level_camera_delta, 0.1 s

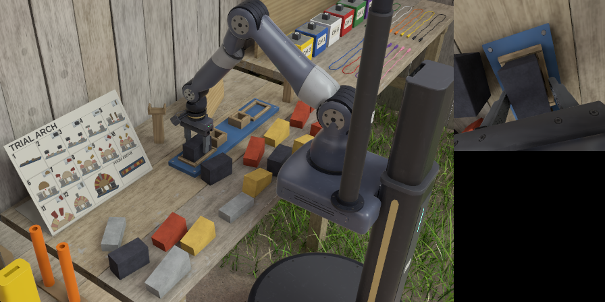R -94 1136 1586, 0 100 0, -81 0 59, 66. Base. Camera 1197, 0 59 81, 100 -1 0

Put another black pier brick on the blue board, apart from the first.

R503469496500502500500 B500500500
